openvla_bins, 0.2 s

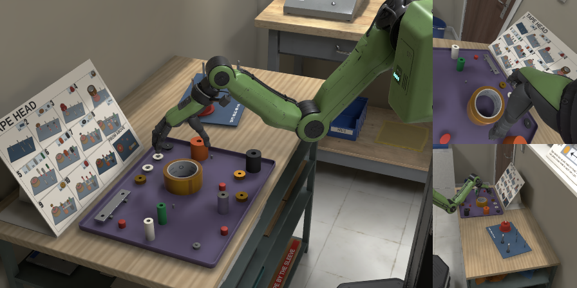R -88 7 1495, 2 84 54, -99 11 -13, 96, tips 15 -18 120, 21 111 121, 4 112 122, -13 113 118. Base. Camera 918, -2 -84 -54

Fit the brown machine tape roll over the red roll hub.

127 138 122 126 120 123 255 128 128 128 128 128 128 128 128 128 128 128 128 128 128 128
